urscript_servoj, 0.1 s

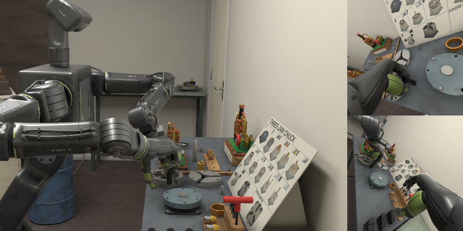R joints 101 107 -103 121 131 -43 -54, 363 -337 201, 28 31 -91, 61 68 41, 66, tips 15 6 124, 24 87 125, 7 87 125, -10 40 66, -21 39 59. L joints 90 7 -105 115 59 -105 139, 386 1 89, 1 0 -100, -86 -50 -1, 12, tips 16 -33 124, 24 -61 125, 6 -59 126, -10 -40 59, -21 -40 53. Torso joints 451. Base. Camera 354 -1243 546, 3 98 -21, 100 -3 3
servoj([1.7630, 1.8722, -1.7955, 2.1205, 2.2917, -0.7441, -0.9492]) # right
rq_move(79) # right
set_thumb([0.015, 0.006, 0.124]) # right
set_index([0.024, 0.087, 0.125]) # right
set_middle([0.007, 0.087, 0.125]) # right
set_ring([-0.010, 0.040, 0.066]) # right
set_little([-0.021, 0.039, 0.059]) # right
servoj([1.5750, 0.1253, -1.8345, 2.0098, 1.0302, -1.8284, 2.4223]) # left
rq_move(224) # left
set_thumb([0.016, -0.033, 0.124]) # left
set_index([0.024, -0.061, 0.125]) # left
set_middle([0.006, -0.059, 0.126]) # left
set_ring([-0.010, -0.040, 0.059]) # left
set_little([-0.021, -0.040, 0.053]) # left
set_torso([0.451])
set_base([0.000, 0.000, 0.0000])

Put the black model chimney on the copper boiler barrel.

servoj([1.7627, 1.8729, -1.7940, 2.1213, 2.2908, -0.7445, -0.9474]) # right
set_index([0.024, 0.088, 0.125]) # right
set_little([-0.022, 0.039, 0.059]) # right
servoj([1.6801, 0.2725, -1.8475, 2.1432, 1.0824, -1.7908, 2.4014]) # left
rq_move(255) # left
set_thumb([0.016, -0.041, 0.123]) # left
set_index([0.023, -0.058, 0.124]) # left
set_middle([0.006, -0.054, 0.124]) # left
set_ring([-0.010, -0.041, 0.057]) # left
set_base([0.000, 0.000, 0.0001])
